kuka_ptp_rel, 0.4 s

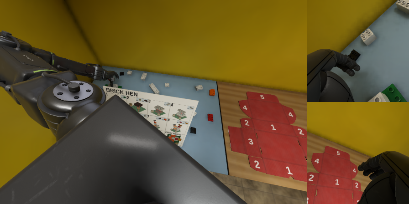R joints -3 115 17 119 -84 58 -140, 461 -336 1260, 0 0 -100, 100 0 0, 81, tips 13 -10 103, 18 89 104, 3 90 105, -11 90 102, -24 88 86. L joints 63 102 -116 102 13 -19 97, 299 568 891, -1 -2 -100, -86 -51 2, 78, tips 5 8 103, 20 -83 105, 5 -82 105, -8 -34 55, -18 -33 49. Torso joints 835. Base. Head 40 61. Camera 101 38 1487, 36 31 -88, 65 -76 0

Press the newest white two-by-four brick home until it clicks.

R: PTP_REL {A1 0.30, A2 -0.50, A3 -0.36, A4 -0.10, A5 -0.13, A6 0.11, A7 -0.39}
L: PTP_REL {A1 -3.05, A2 8.02, A3 4.94, A4 10.53, A5 3.42, A6 -3.46, A7 -5.82}
L: GRIP(71.1)
L: SET_thumb({thumb_x -0.3, thumb_y -0.7, thumb_z -0.2})
